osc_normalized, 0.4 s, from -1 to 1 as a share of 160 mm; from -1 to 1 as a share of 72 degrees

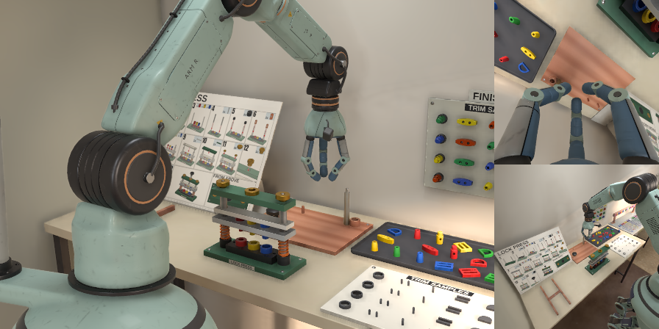R 520 -191 154, 0 1 -100, 22 98 1, 20, tips 0 -19 147, 16 9 146, -16 9 146. Base. Camera -826 -505 610, 89 33 -30, 34 -94 -3

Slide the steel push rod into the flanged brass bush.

[0.329, -0.228, -0.147, -0.001, 0.001, -0.092, 0.71, 0.000, 0.000, 0.000, 0.000, 0.000, 0.000, 0.000, 0.000, 0.000, 0.000, 0.000, 0.000]
